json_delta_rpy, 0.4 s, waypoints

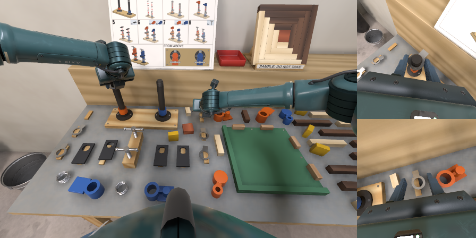R 629 -117 51, 68 -5 -73, -8 -100 0, 54. L 624 249 184, 56 43 -71, 52 -85 -10, 41. Base. Head 0 44. Camera 111 0 489, 72 0 -69, 0 -100 0

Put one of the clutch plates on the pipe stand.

{"right": {"position": {"x": 2.1, "y": -0.1, "z": -16.8}, "rotation": {"roll": 0.0, "pitch": -0.1, "yaw": 0.0}}, "left": {"position": {"x": 0.0, "y": -0.5, "z": -65.6}, "grip": 0.32}, "base": {"forward": -0.1, "left": -0.1, "turn_left": 0.0}}
